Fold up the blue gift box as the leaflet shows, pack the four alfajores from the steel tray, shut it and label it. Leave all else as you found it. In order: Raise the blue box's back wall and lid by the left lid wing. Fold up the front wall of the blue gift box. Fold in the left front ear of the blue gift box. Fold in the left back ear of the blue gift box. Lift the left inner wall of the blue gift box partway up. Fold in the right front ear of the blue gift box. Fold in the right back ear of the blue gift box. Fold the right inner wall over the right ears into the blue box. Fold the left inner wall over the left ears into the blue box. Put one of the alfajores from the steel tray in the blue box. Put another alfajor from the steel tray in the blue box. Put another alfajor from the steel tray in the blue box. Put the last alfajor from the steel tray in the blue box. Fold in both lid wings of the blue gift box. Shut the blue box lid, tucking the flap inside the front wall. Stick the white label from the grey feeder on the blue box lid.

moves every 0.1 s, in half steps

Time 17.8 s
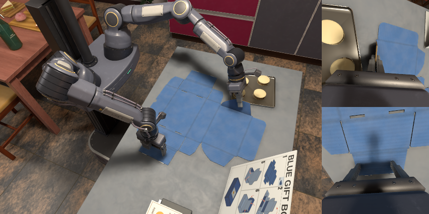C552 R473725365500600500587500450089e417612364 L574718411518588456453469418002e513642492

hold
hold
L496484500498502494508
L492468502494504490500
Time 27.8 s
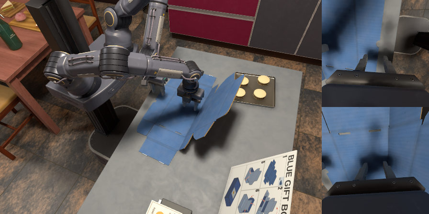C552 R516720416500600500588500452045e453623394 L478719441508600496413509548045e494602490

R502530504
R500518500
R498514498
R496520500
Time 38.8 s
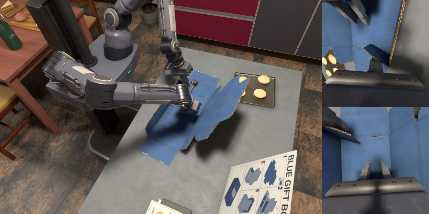C552 R518724416522590537587499451031e441633371 L515716447532593481420537547000e493597500

L458500454
L449502468
L453502482500500502500
L496504490497502514500
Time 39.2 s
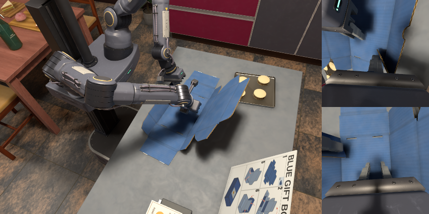C552 R518724416522590537587499451031e441633371 L505717437532593481420537547000e492598493

L546504492493504528500
L574502501489504534500e566556593
L580500513487506533500e573576613
L573500531485506531500
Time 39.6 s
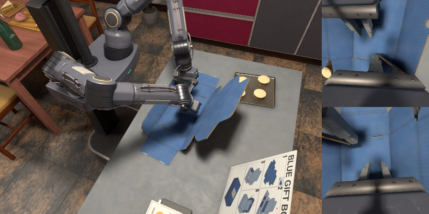C552 R518724416522590537587499451031e441633371 L518717437509596474415521548000e504609511

L570500543483506529500
L572500545483506527500
L576500541483506527500
L578500539483504527500
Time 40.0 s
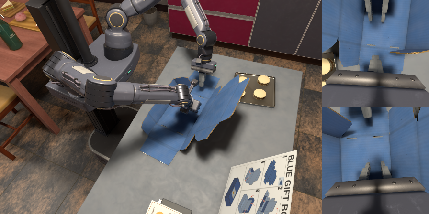C552 R518724416522590537587499451031e441633371 L532717445490592463413510549000e511626531

L583502535483504525500
L577504515483504521500
L576506495483502517500
L571508473483502513500
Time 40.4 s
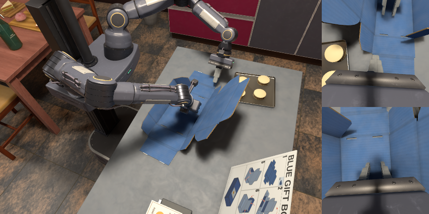C552 R518724416522590537587499451031e441633371 L552718451471582451414500551000e515645531

L568508459486500509500
L546508448490500504500
L514504443
L490498450
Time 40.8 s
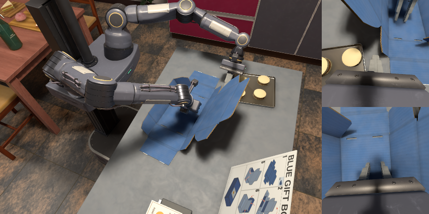C552 R518724416522590537587499451031e441633371 L562720440467576445414500552000e517656515

L477494465500496496500
L468488491500496490500
L458484510501494482500e495452576
L455484520501492478500
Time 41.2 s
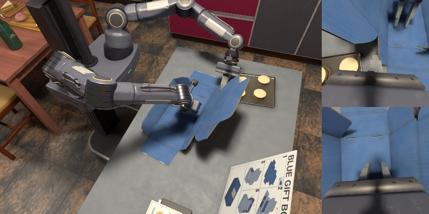C552 R518724416522590537587499451031e441633371 L555718437474579444413506549000e517649523

L455486520503492474500
L465494513505496482500
L482498503
hold
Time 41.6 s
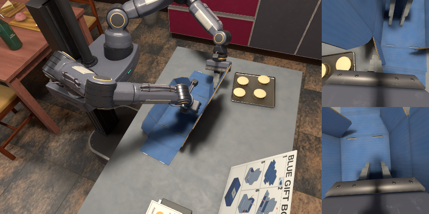C552 R518724416522590537587499451031e441633371 L549716440486582445413516546000e514639532

hold
hold
L472498505504498492500
L447496512513496485500
